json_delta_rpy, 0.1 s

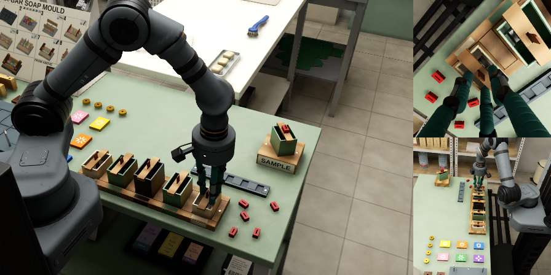R 353 -253 68, 0 0 -100, -1 100 0, 30. Base. Camera -326 -527 847, 71 31 -63, 42 -91 3

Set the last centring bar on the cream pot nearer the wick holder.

{"arm": {"position": {"x": 0.0, "y": 0.1, "z": 0.3}, "grip": 0.33}}
